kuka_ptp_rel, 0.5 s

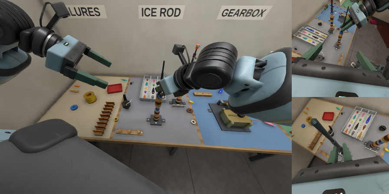R joints 121 15 -79 105 72 -65 34, 496 113 248, 33 58 -74, 87 -50 -1, 16. L joints 54 77 14 135 112 -75 -2, 390 269 337, 45 -63 -63, -82 -57 -1, 110. Torso joints 361. Base. Head 26 46. Camera 202 35 504, 63 30 -72, 44 -90 0

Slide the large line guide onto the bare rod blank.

R: PTP_REL {A1 1.40, A2 -2.67, A3 -1.32, A4 2.13, A5 -8.04, A6 -6.47, A7 17.15}
R: GRIP(13.2)
